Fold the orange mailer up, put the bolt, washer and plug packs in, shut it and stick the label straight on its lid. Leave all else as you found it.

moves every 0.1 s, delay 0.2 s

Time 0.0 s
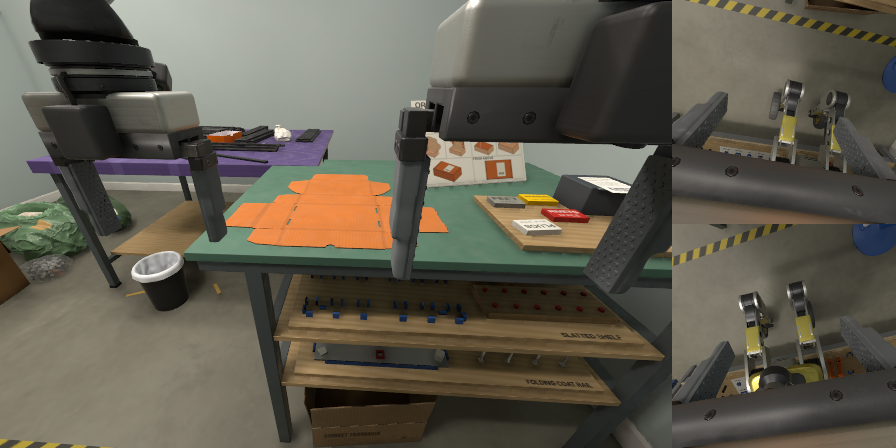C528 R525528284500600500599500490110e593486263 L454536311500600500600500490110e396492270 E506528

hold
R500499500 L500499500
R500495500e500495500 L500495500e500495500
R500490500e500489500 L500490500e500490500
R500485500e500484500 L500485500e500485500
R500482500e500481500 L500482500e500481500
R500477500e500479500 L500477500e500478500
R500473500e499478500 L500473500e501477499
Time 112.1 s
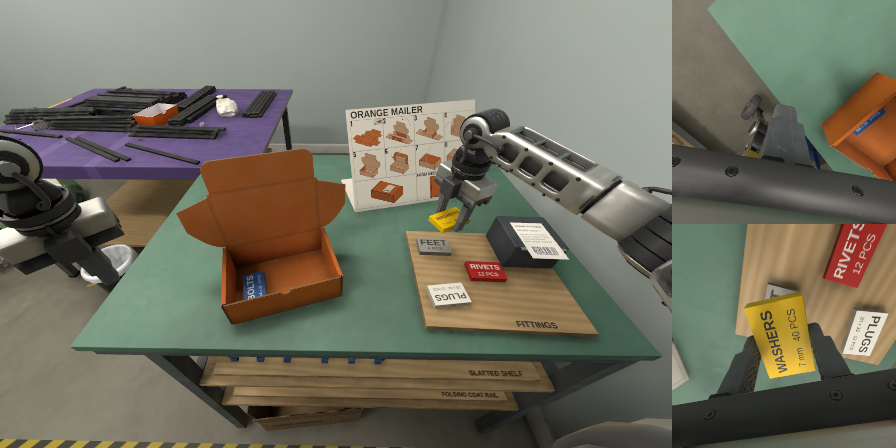C543 R562604363501600500547500412049e598558302 L407592315500600501575499566000e378544249 E485543

R439500483500465500500
R439499483500466500500
R440500483500468500500
R440501484500471501500
R439501485500475501500
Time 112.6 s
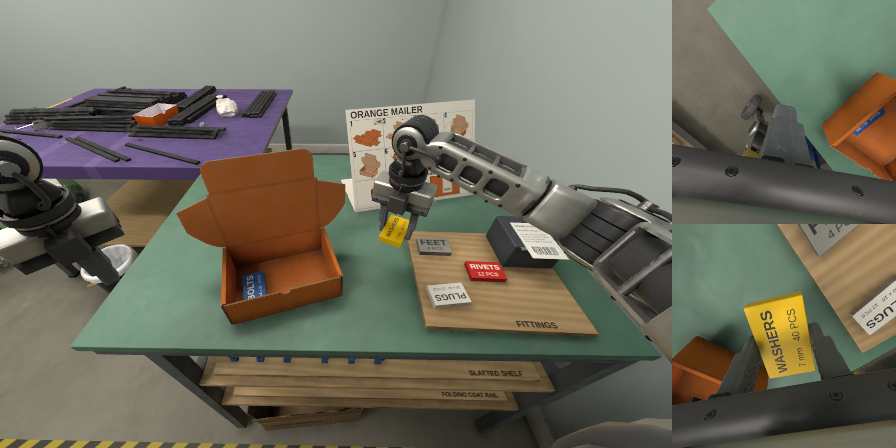C543 R529604354501600500591500458049e585561310 L407592315500600501575499566000e378544249 E485543

R439501486500479500500e453505511
R439502487500482500500
R439503487500483500500
R440503488500483501500
R446508489500485501500
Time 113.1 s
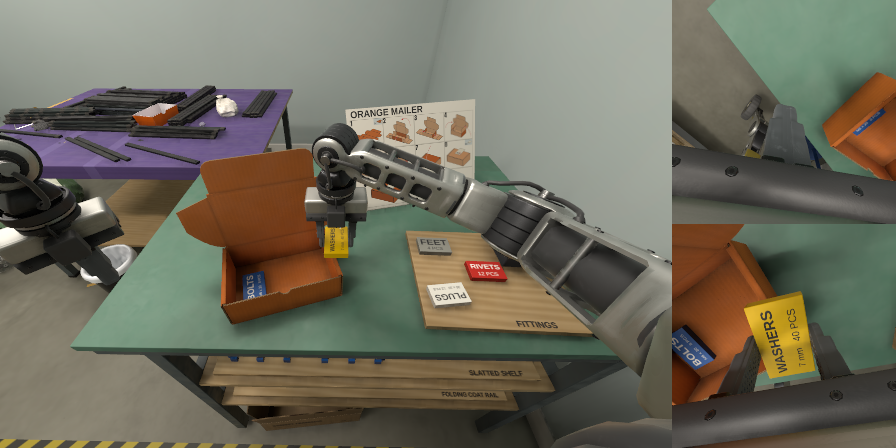C543 R497604346500600500600500502049e561563316 L407592315500600501575499566000e378544249 E485543

R454516491501487501500
R469528495501491500500
R484539499500496500500
R494547501e490519489
R498548502e493520488
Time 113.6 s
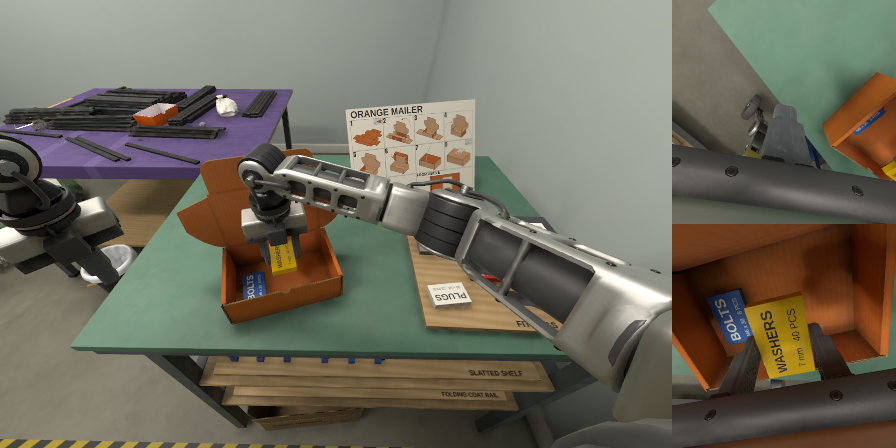C542 R470612341500600500596499528049e537562315 L407592315500600501575499566000e378544249 E485543

R500535502
R500518501
R500507500
R500503500500500500510
R500501500500500500508
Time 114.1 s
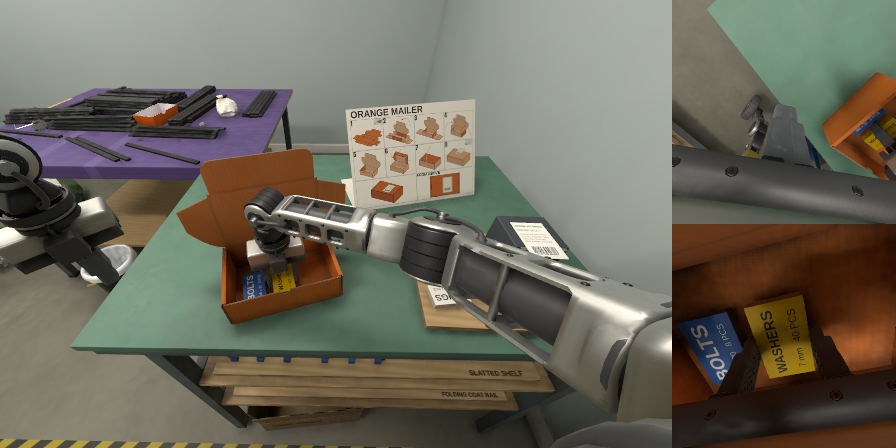C543 R469631342500600500596500529049e533569311 L407592315500600501575499566000e378544249 E485543

hold
hold
R501500500
hold
hold
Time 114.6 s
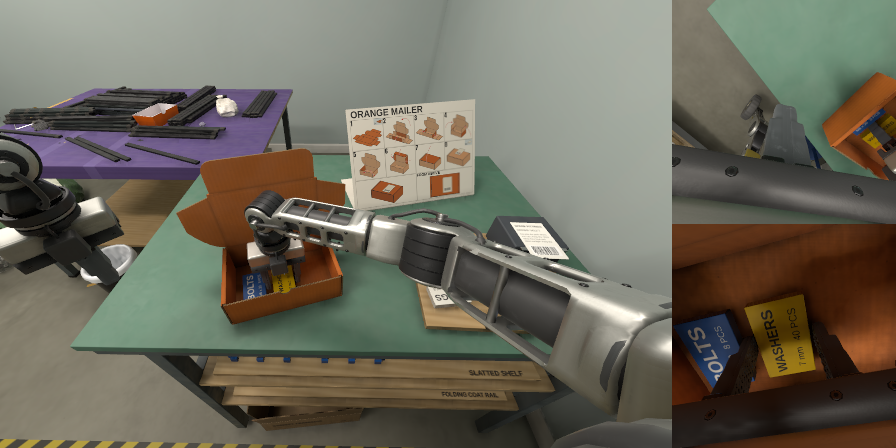C542 R469632342500600500596500529057e533569311 L407592315500600501575499566000e378544249 E485543

hold
R500474500
R500449500
R504440499
R510447497500501500503
R523462501500506500500e523492508
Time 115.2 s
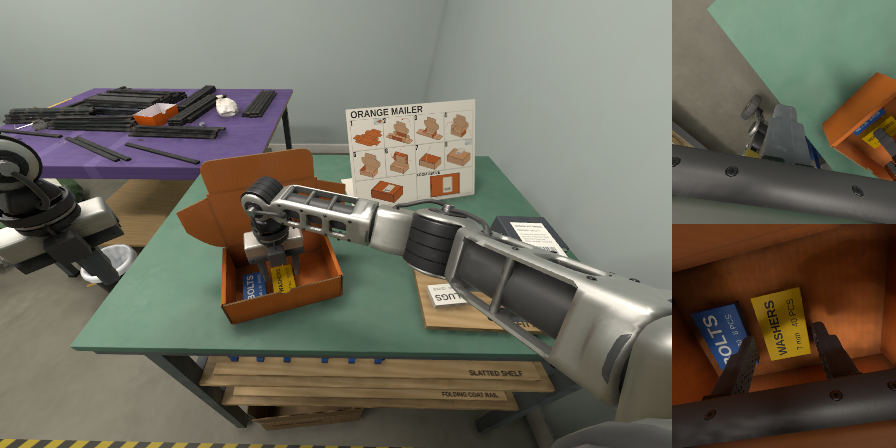C543 R469622342500600500596500529057e535566313 L407592315501600501575499566000e378544249 E485543

R537477506499512500500e533500505
R549490510499516500500e542504502
R554497511500517500504
R556501512500518500500
R557500512499519499500
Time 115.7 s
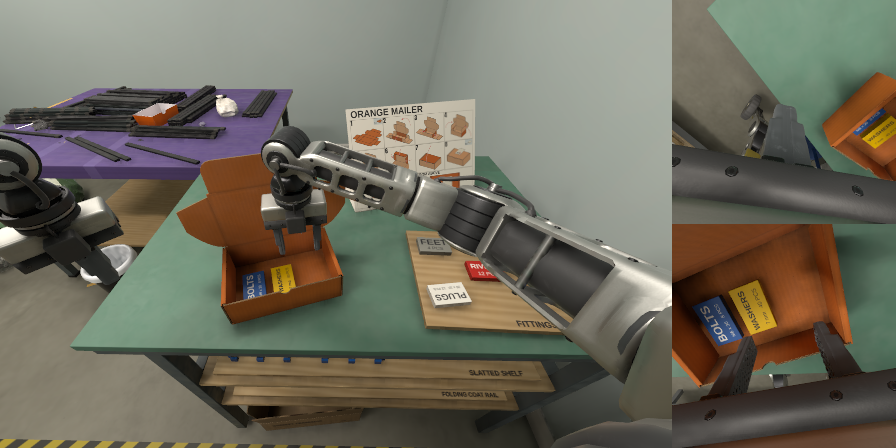C543 R484604343500600500599500514060e550562317 L407592315501600501575499566000e378544249 E485543

R557500510499520499500
R556502506500522500504
R554506497500528500500e545506481
R552509488500534500500e544508476
R552511481500538500500
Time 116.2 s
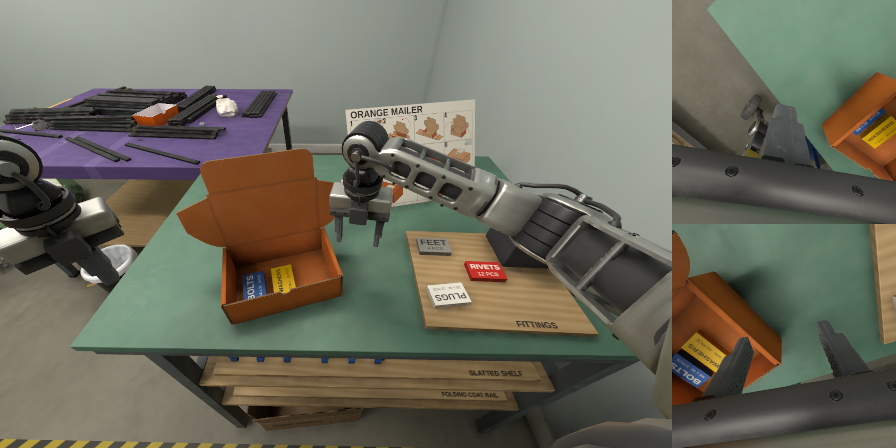C543 R514604348500600500597500477068e576562313 L407592315501600501575499566000e378544249 E485543

R552512478499541500504
R551513476499542500500
R551513476499542500500
R551513476500541500500
R548512478500538499500
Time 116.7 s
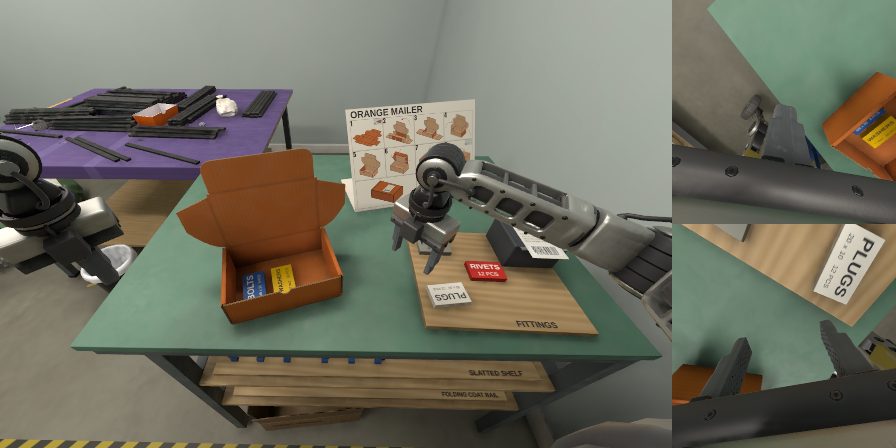C543 R542610339499600500559501419072e601563297 L407592315501600501575499566000e377544249 E485543

R529507486499524500500
R510502496499509500503
hold
hold
hold
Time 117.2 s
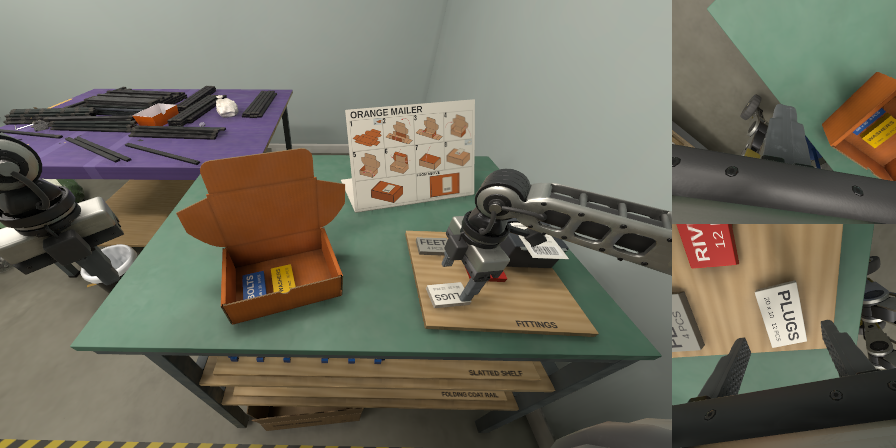C542 R561614330500600500510500401075e615554283 L407592315501600501575499566000e377544249 E485543

hold
R500520499500500500496
R500538499
R501537499500500500496
R501524500
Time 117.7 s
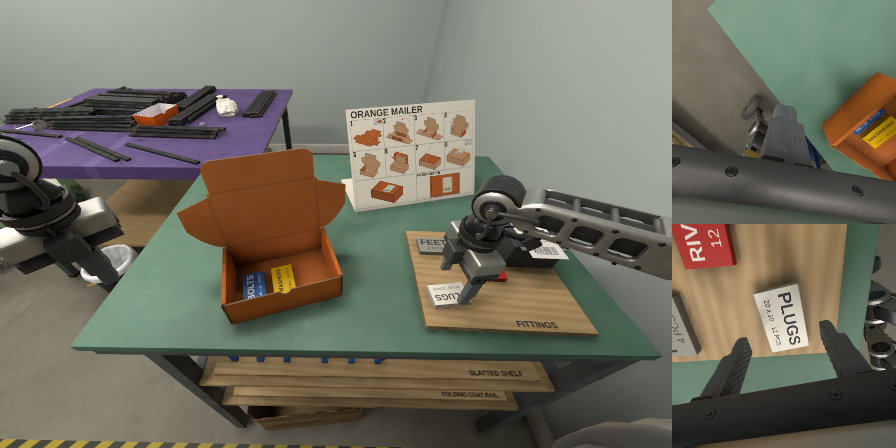C542 R561620330500600500510500401071e615555283 L407592315501600501575499566000e378544249 E485543

R500512500501500500496
R500504500
R500501500500500500496
R500500500
R500500500500500500497
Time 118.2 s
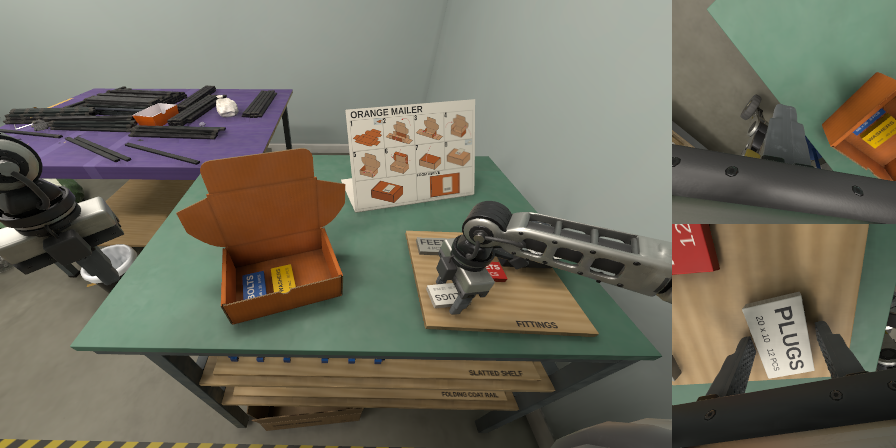C542 R561629330500600500510500401059e614560282 L407592315500600501575499566000e378544249 E485543

hold
R500500500500500500496
hold
R500500500500500500496
hold
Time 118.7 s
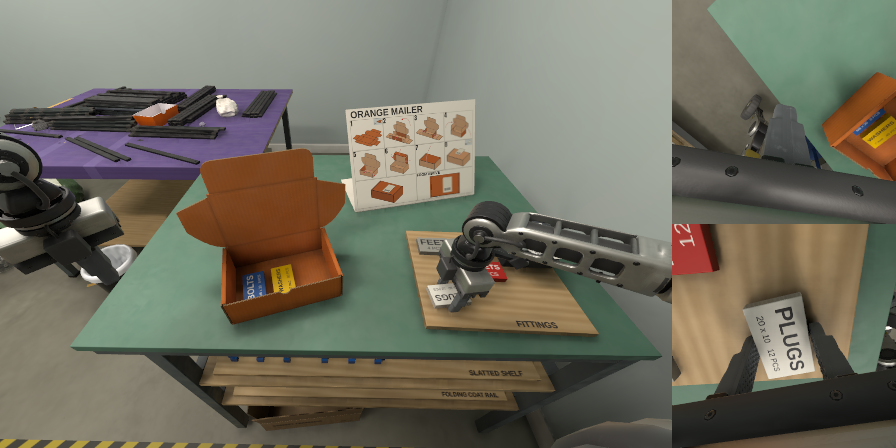C542 R561629330500600500510500401052e614560282 L407592315500600501575499566000e378544249 E485543

R500500500500500500496
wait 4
R500473501
R499447501500498500500
R493442503500493500500
R484454507500486500500
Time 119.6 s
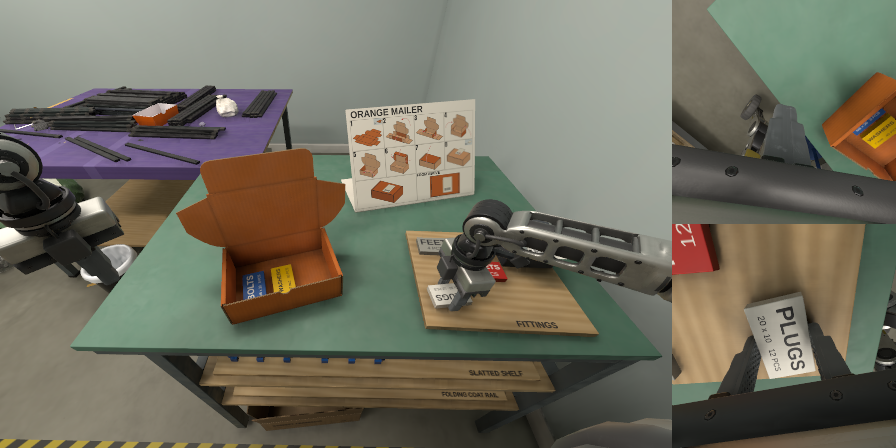C543 R561625330500600500510500401049e614558282 L407592315500600501575499566000e377544249 E485543

R469471514499475500500
R458485520500464499500
R450494523500457499500
R447498524500455500500
R445500525500454500500
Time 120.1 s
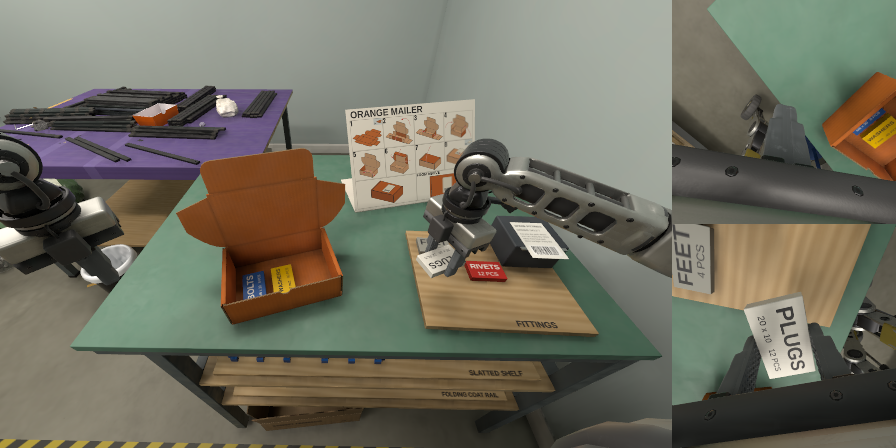C542 R549604335500600500545500411049e606560293 L407592315500600501575499566000e377544249 E485543

R445500524501454501500
R444500518501457501500
R442501510501462500500 L502497501500498500500
R439502502501467500500 L513482510502488500500
R439504495500472501500 L524465520504478499500
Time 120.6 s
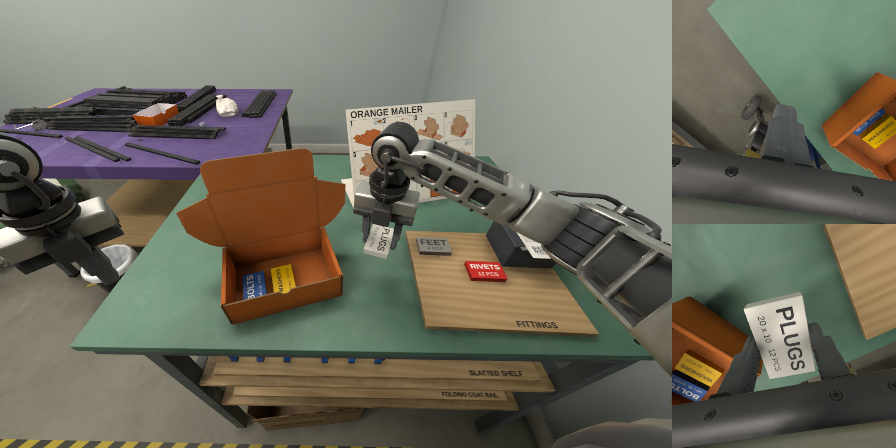C543 R520604347500600500596500474049e580563311 L407592315500600501575499566000e378544249 E485543

R445510493500477501500 L530456525505473499500
R453517493500481500500 L531456525505472500500
R467528496500487500500e471511496 L530456524505472500500e519474530
R482538499501494501500 L530457525504472499500e522464529
R493547501500498501500 L531462527504473499500e525464527
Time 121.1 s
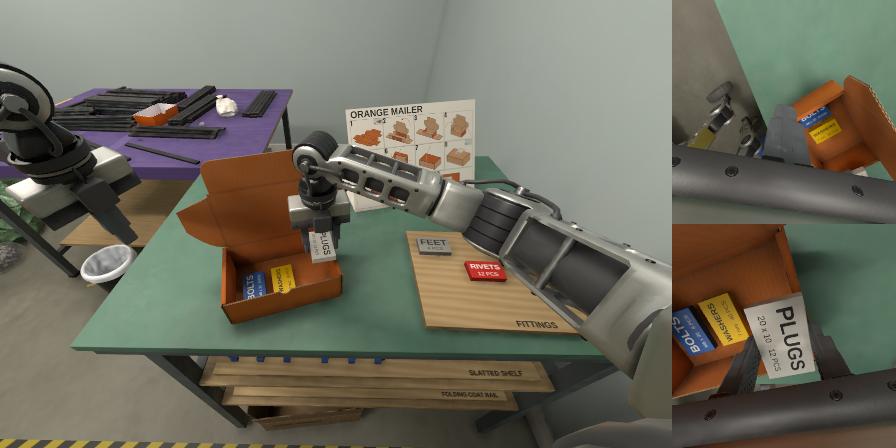C542 R490608346501600500597499523049e554562317 L419575325499600507546494589000e384539261 E485543

R498549502 L532470531504474499500
R500536501 L532482537503476498500
R500519501 L533491542502477498500
R500508501 L534498545502478498500
R501503500501500500510 L533501543502480497500
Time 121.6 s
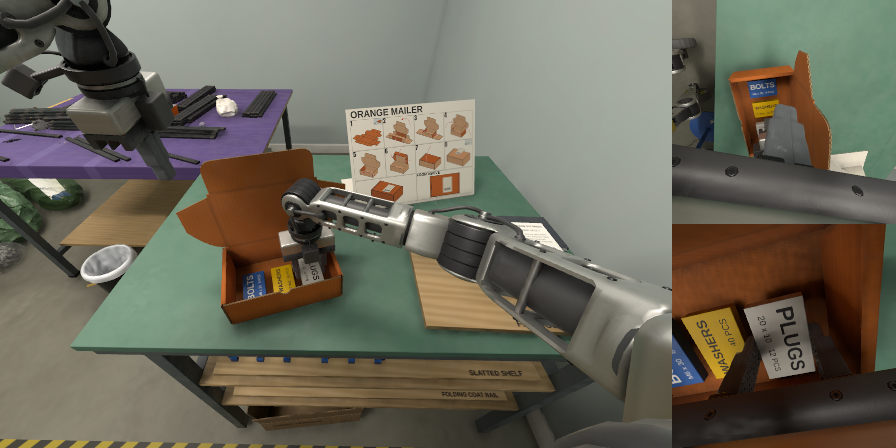C543 R484630346500600499596500529049e548571313 L435557341496599513499487599000e399524277 E485543

R500500500501500500508 L520502527501488498500
R500500500500500500500 L507501509
L499501501
L499501500501500500500
hold
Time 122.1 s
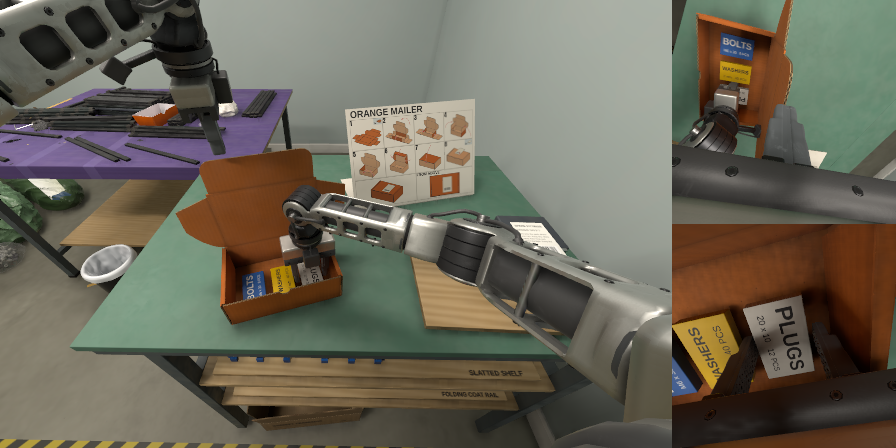C543 R484633346500600500596500529057e548571312 L448556357496599513471487595000e419521288 E485543

hold
hold
R500503500 L500505500497500499500
R500507500 L500510500495500498500
R500506500 L500511500496500499500
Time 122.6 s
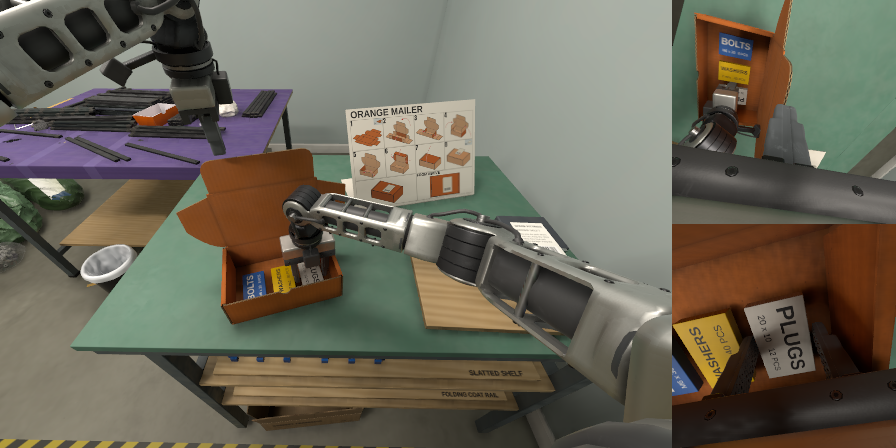C542 R485632346500600500596500529057e548571312 L448557357496599513471486595000e419521288 E485543

L500508497
L504505486502500501500
L508506474505500501500
L507510475506501502500
L505515484506500502500
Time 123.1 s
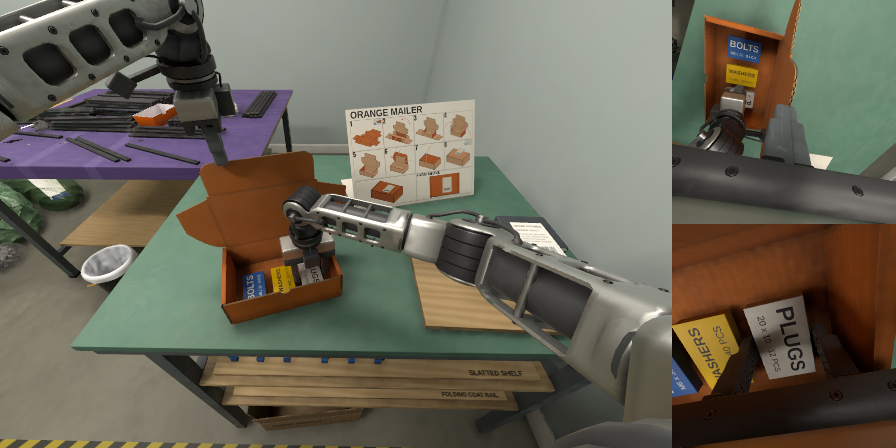C542 R484633347500600500596500529057e547571313 L449560353496599511471488595000e417523288 E485543

L503526491506500502500
L502539493505500502500
L500549497504500502500
L499542501505500501500
L500525501504500501500
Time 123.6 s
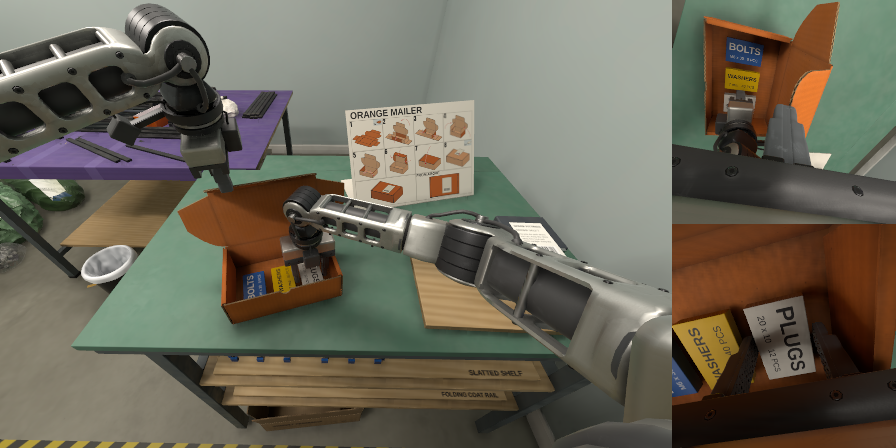C542 R484633347500600500596500529057e547571313 L452570345492597524472475593000e406528283 E485543

hold
hold
hold
R499482500503500501500
R499458499506500502494
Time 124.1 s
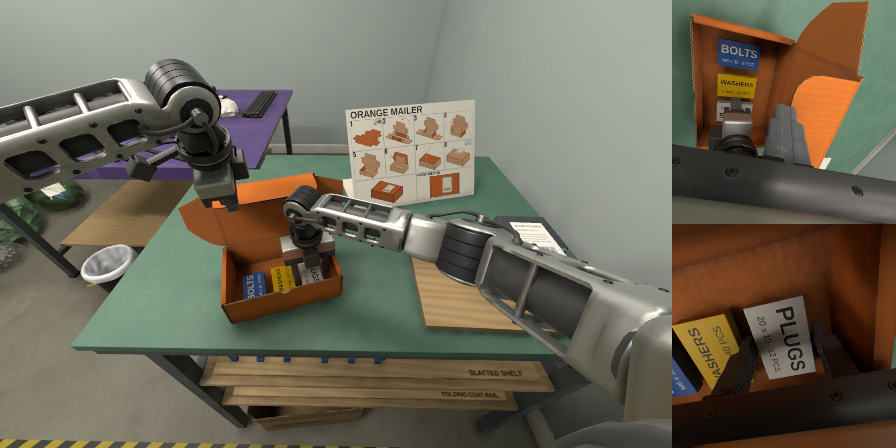C542 R484633347500600500596500529057e547571313 L452578345491595529472470591000e404534281 E485543

R500442499513500504500e522485508
R506442498518501506492e529488505 L500497499499500500500
R522451501517504507500e541490501 L500482498497500499500
R539461506511509509500e550492496 L501465496495500498500
R547473511499519512500 L499460496494500498500
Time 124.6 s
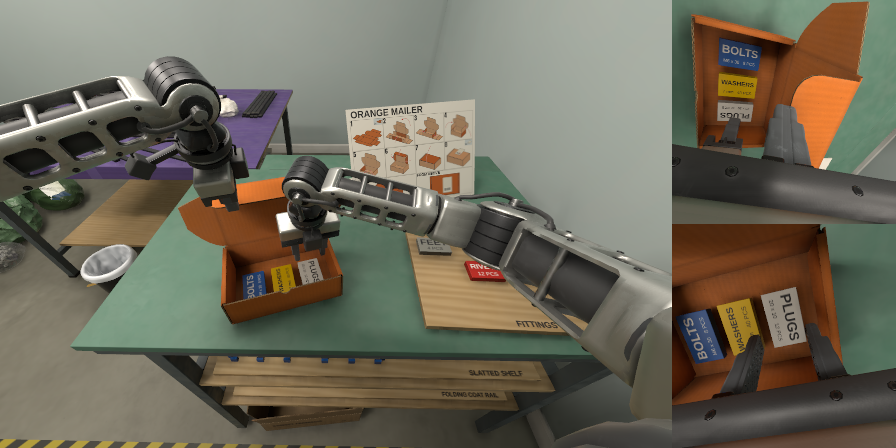C542 R486609346493597521596501528045e557566315 L452577345491596527472472592000e404534281 E485543

R547481515489528516500 L494464497495500498510
R544485518483533518500 L478479498496501493500
R540485520481535519500 L462494497496501488513
R526482523480536515500 L454503497496500486500
R509478526478537510500 L456506499497501486512
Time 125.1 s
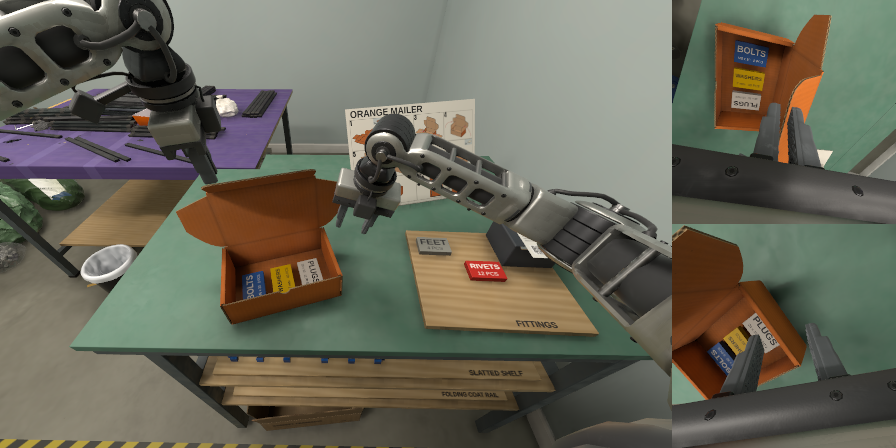C543 R510596353477596517595526482045e581563310 L445561343500598519471482594019e403526280 E485543

R492475529477538505500 L463516504497501486500
R482474530476537502500 L469527509497501487513
R478473529477536501500 L475534513497502488500
R479474527479534501500 L479535514498502489500
R486483518486523500500 L488524509499501493500
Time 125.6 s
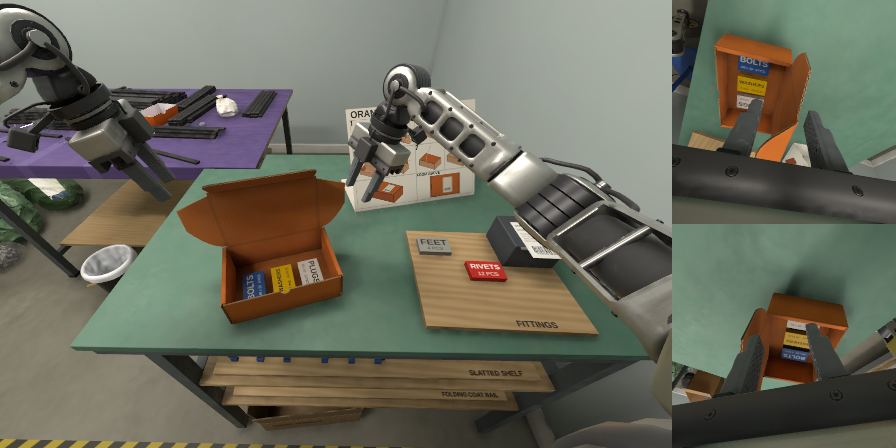C543 R510583368468595497554515417045e573557316 L425569345525596512470496595044e392534271 E485543

R495494507494510500500 L495509503500500497500
hold
R501501500
hold
hold
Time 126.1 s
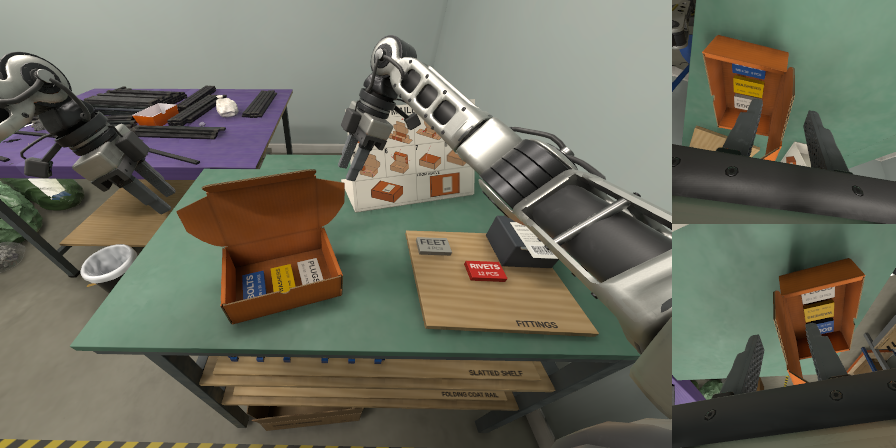C542 R505577374465593489528500404045e559548321 L421577348535593510471500596044e393539272 E485543

hold
L500499501
hold
hold
hold
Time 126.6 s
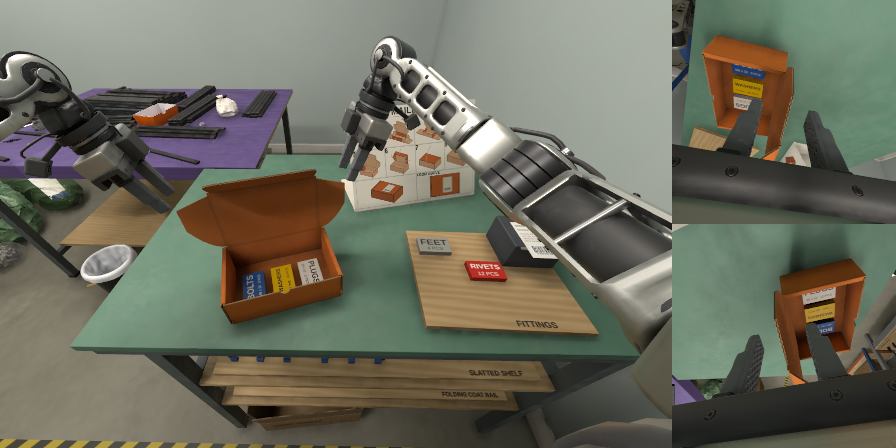C542 R505577374465593490529500404045e559548321 L421577348534593511471500596044e393539272 E485543

R494516499500500500487 L505515503500500500488
R489530497500500500475 L510530505500501500476
R488530497 L511531505
R492520498 L507520503
R497510499 L503510501
R499503500
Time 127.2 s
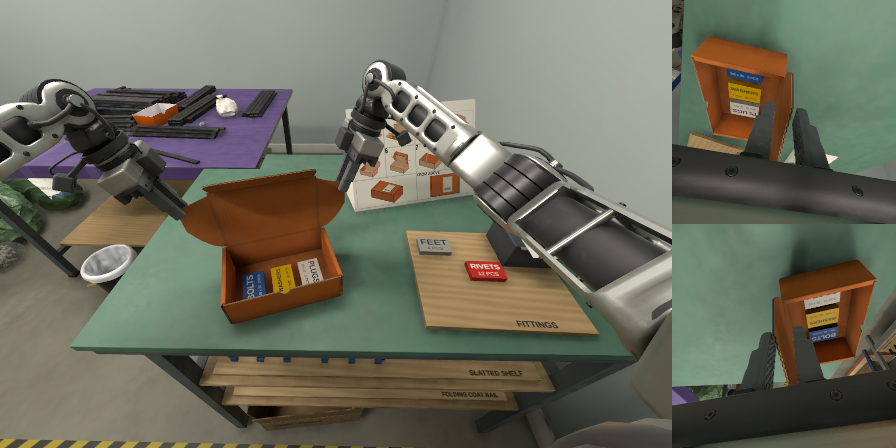C543 R502586373465593489529500404020e558553320 L424586350534593510472500596020e395543273 E485543

hold
R500500500500500500480 L500500499500500500480
hold
L500500500
hold
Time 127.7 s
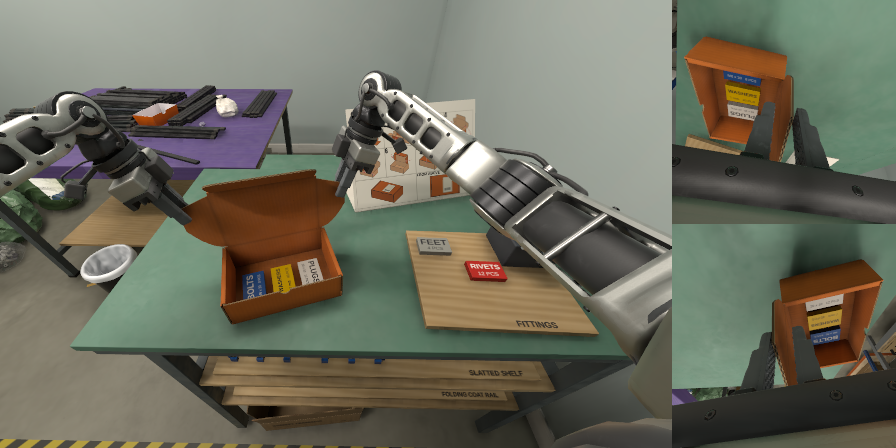C543 R501589373465593490529500404005e558554320 L425589350534593510472500596015e395544273 E485543

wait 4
R501499499
hold
hold
hold
R501500493501516500500e514515494 L503500493501484500500
R502500486502532500500e529526487 L506500486502468501500
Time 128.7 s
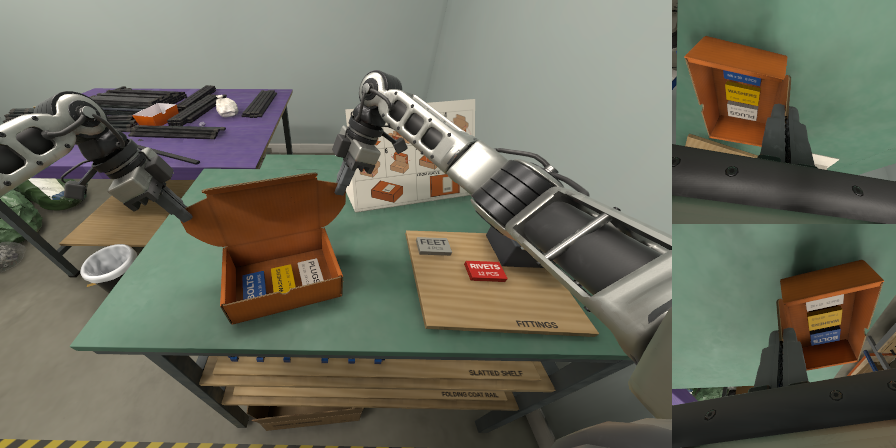C543 R501589372465593490529500404002e558554319 L425589350534593510472500596002e395544273 E485543

R501500480502540501500e531527484 L510501482503460500500
R498501479502542502500e525523484 L513501483503458500500
R496502479503543503500e517521485 L515502485504458499500
R493503479504543504500 L517503486506458499500e496508492
R491503480504543505500 L519504488507457498500e503513500
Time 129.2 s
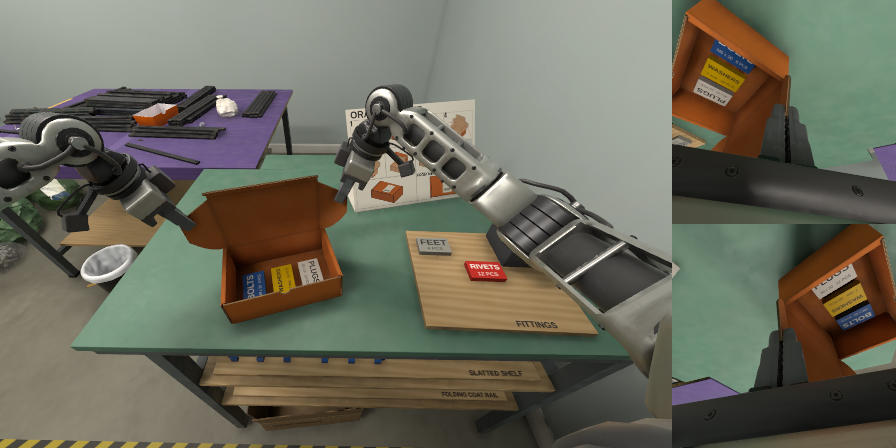C542 R501589365464592513475504403002e570565313 L428589344523593530426496568002e385546262 E485543

R488504481504543506500 L520505491507456497500
R486504483504543508500e485510498 L520505494507457496500
R485504486504541509500e485497506 L520505496508459495500
R487506487507533510500e493489509 L517508495512466496500
R495512485515519510500e512491502 L512514490519481500500
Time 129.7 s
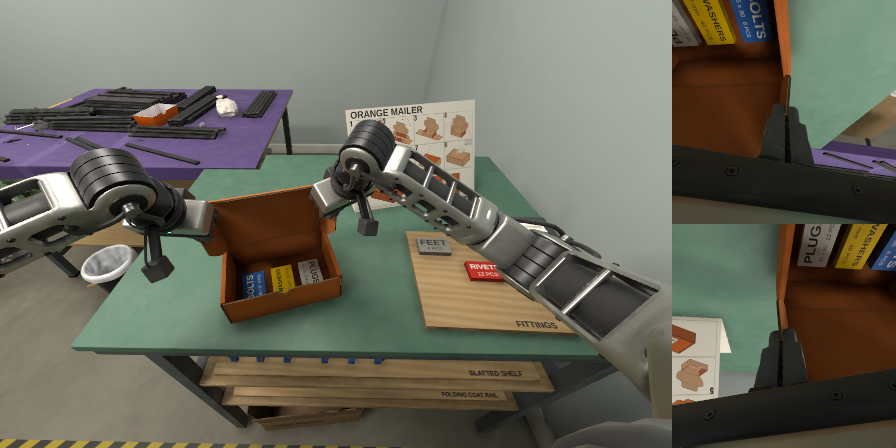C542 R496591355479587545413504451002e569574308 L438591338494587549400496494002e388552263 E485543

R501515484520506508500e523493497 L508516486521494504500
R502512487515500506500e520489500 L505513488516499505500
R498508491510499504500e510471512 L503510493510500504500e498501498
R498507494508498502500e502450522 L503508496508501503500e497482507
R499506494507498502500e493438525 L504507496507502503500e500462517
